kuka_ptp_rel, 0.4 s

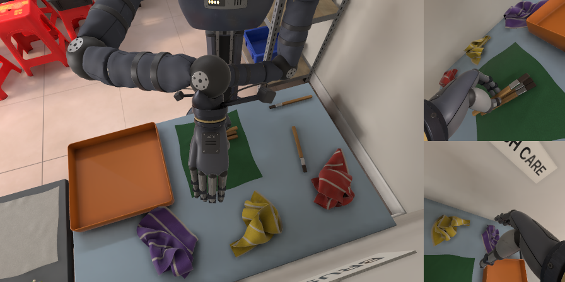R joints 82 18 -73 90 47 -90 66, 611 -14 323, 0 0 -100, 100 0 0, 96, tips 15 -12 123, 21 106 124, 4 106 125, -13 107 122, -28 104 102. L joints 12 2 -63 105 -26 -103 76, 370 -35 50, 0 0 -100, -94 -35 0, 8, tips 15 -34 124, 24 -58 125, 7 -57 126, -10 -42 56, -22 -41 51. Torso joints 765. Base. Camera 797 -7 847, -45 -4 -89, -3 100 -3

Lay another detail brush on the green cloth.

R: PTP_REL {A1 0.00, A2 0.05, A3 0.01, A4 0.08, A5 0.01, A6 -0.01, A7 0.02}
L: PTP_REL {A1 -0.77, A2 -0.20, A3 -0.59, A4 -1.72, A5 -0.66, A6 1.50, A7 1.22}
L: GRIP(0.0)
L: SET_middle({middle_x -0.2, middle_y -1.4, middle_z 1.4})
